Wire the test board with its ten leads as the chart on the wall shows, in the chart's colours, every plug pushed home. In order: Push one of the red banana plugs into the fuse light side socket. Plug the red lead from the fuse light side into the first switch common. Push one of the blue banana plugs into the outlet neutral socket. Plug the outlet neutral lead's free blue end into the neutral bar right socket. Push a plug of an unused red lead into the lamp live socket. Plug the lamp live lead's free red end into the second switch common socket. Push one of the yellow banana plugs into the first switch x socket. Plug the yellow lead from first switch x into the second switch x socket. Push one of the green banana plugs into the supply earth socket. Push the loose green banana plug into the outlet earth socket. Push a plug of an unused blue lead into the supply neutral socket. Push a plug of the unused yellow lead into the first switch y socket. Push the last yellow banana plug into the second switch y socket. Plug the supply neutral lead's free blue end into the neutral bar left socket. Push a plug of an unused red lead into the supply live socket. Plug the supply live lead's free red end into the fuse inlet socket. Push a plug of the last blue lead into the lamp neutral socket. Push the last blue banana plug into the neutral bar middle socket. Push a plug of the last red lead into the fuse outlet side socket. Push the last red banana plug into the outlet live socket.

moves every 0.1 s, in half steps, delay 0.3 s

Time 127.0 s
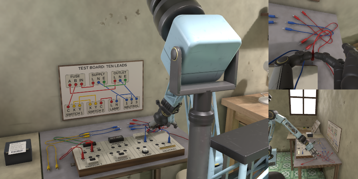C516 R539658609484574566593489534005t500484658i530602673m500512660r470602672e555537472

R500496497486502494500r500502498e475504499
R503494497485502493500
R502494496478504491500
R499492496472504488500t500502499r500500499
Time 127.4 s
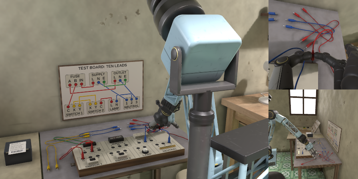C516 R539658607485577561593490535005t500484658i530609669m500512660r470610669e552537471

R500492497469504488500
R503492497468504486500m500497499r500499501
R502494496468504486500t500503499i500499501r500498502
R499494496468502486500i500497502m500496498r500496503
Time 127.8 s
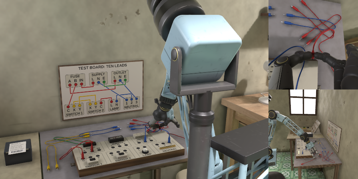C516 R540657606492588548593490535005t500484657i530610668m500512660r470610667e543539473

R500494494469502488500i500495503m500495497r500494503
R504496496468504489500t500503498i500494503r500494503
R502496496466504488500i500494503r500495503
R500498497466502488500
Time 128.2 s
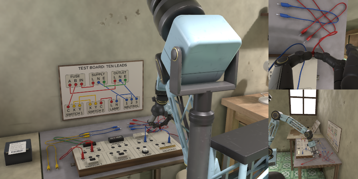C516 R540655604500595531593489535005t500484658i530609669m500512661r470608669e536543478

R499498496466502488500
R500500494468504489500
R500502497468504489500i500498501r500498501
R502502496472502491500
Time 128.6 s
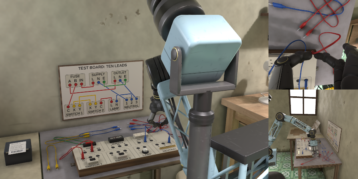C516 R541654603509599507593489535005t500484658i530602672m500512661r470602673e526550490

R501502499483500494500
hold
Rt500502499i500501500m500496498r500501499
Ri500505498m500497499r500505498
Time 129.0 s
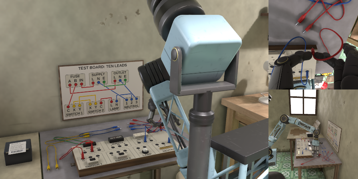C516 R541654601515598489593489534005t500484658i530601673m500512661r470601673e522556498

Ri500507497r500507496
Ri500506496m500496498r500507496
Rt500504498m500493497
R500498500t500506496i500498501m500490494r500498501
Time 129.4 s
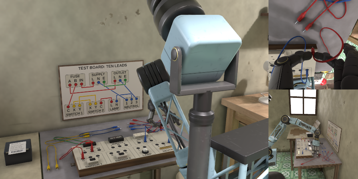C516 R541654601516598486593489535005t500484658i530602673m500512661r470602673e521557500

R499494501t500507496i500493504m500489494r500493504
R499488501i500492504r500492505
R498476504i500492504r500492504
R497460506i500494503r500494503
